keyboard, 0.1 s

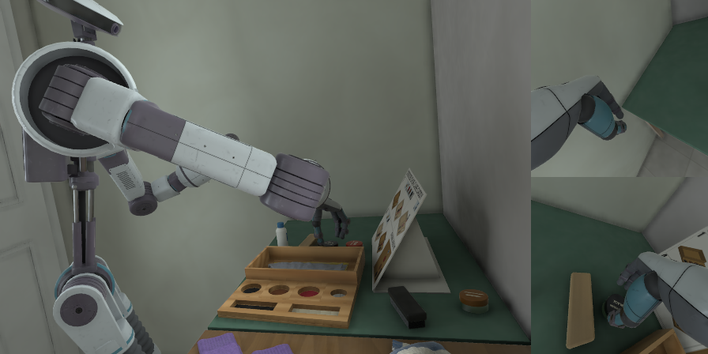R 175 422 1224, 0 100 0, 85 0 52, 64, tips 21 15 153, 30 100 155, 6 100 154. L -52 294 1546, 0 100 0, -76 0 -65, 0, tips 22 -44 153, 25 -72 155, 8 -54 93. Base. Camera 475, -2 15 99, 99 13 0

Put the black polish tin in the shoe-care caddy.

R> f1 s2 x1
